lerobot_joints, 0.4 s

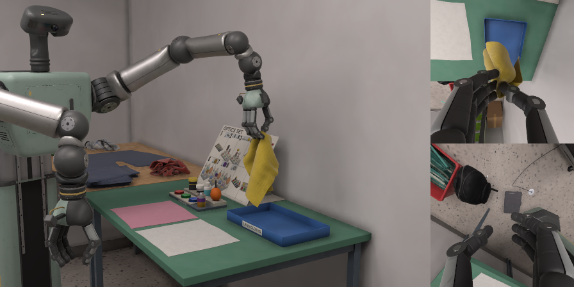R joints 101 27 -117 68 -73 17 -76, 647 -251 104, 0 1 -100, -89 -46 -1, 33, tips 0 -26 145, 23 24 147, 0 25 147, -23 24 147. L joints 129 35 -136 59 -82 29 -1, 655 450 327, 15 10 -98, 28 95 14, 0, tips 0 4 142, 23 -14 147, 0 -13 148, -23 -14 146. Torso joints 717. Base. Camera 1634 -844 566, -67 73 -17, 74 68 0
{"right_j1.pos": 101.5, "right_j2.pos": 27.5, "right_j3.pos": -117.0, "right_j4.pos": 68.4, "right_j5.pos": -72.8, "right_j6.pos": 17.3, "right_j7.pos": -76.2, "right_grip.pos": 26, "right_thumb_x.pos": 0.0, "right_thumb_y.pos": -25.9, "right_thumb_z.pos": 145.1, "right_index_x.pos": 23.0, "right_index_y.pos": 24.1, "right_index_z.pos": 146.9, "right_middle_x.pos": 0.0, "right_middle_y.pos": 24.9, "right_middle_z.pos": 147.0, "right_ring_x.pos": -23.0, "right_ring_y.pos": 24.2, "right_ring_z.pos": 146.7, "left_j1.pos": 128.9, "left_j2.pos": 34.7, "left_j3.pos": -135.6, "left_j4.pos": 59.3, "left_j5.pos": -81.7, "left_j6.pos": 29.2, "left_j7.pos": -0.7, "left_grip.pos": 0, "left_thumb_x.pos": 0.0, "left_thumb_y.pos": 3.7, "left_thumb_z.pos": 141.6, "left_index_x.pos": 23.0, "left_index_y.pos": -14.2, "left_index_z.pos": 146.6, "left_middle_x.pos": 0.0, "left_middle_y.pos": -12.7, "left_middle_z.pos": 148.5, "left_ring_x.pos": -23.0, "left_ring_y.pos": -13.9, "left_ring_z.pos": 146.4, "t1.pos": 716.7, "forward.pos": 0.0, "left.pos": 0.0, "turn_left.pos": 0.0}

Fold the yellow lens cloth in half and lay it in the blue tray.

{"right_j1.pos": 101.5, "right_j2.pos": 27.5, "right_j3.pos": -117.0, "right_j4.pos": 68.5, "right_j5.pos": -72.8, "right_j6.pos": 17.3, "right_j7.pos": -76.2, "right_grip.pos": 27, "right_thumb_x.pos": 0.0, "right_thumb_y.pos": -26.0, "right_thumb_z.pos": 145.0, "right_index_x.pos": 23.0, "right_index_y.pos": 23.4, "right_index_z.pos": 146.8, "right_middle_x.pos": 0.0, "right_middle_y.pos": 25.6, "right_middle_z.pos": 147.0, "right_ring_x.pos": -23.0, "right_ring_y.pos": 23.6, "right_ring_z.pos": 146.6, "left_j1.pos": 128.9, "left_j2.pos": 34.8, "left_j3.pos": -135.6, "left_j4.pos": 59.2, "left_j5.pos": -81.8, "left_j6.pos": 29.3, "left_j7.pos": -0.8, "left_grip.pos": 0, "left_thumb_x.pos": 0.0, "left_thumb_y.pos": -0.6, "left_thumb_z.pos": 139.4, "left_index_x.pos": 23.0, "left_index_y.pos": -14.1, "left_index_z.pos": 146.4, "left_middle_x.pos": 0.0, "left_middle_y.pos": -3.5, "left_middle_z.pos": 144.9, "left_ring_x.pos": -23.0, "left_ring_y.pos": -14.2, "left_ring_z.pos": 146.5, "t1.pos": 716.7, "forward.pos": 0.0, "left.pos": 0.0, "turn_left.pos": 0.0}
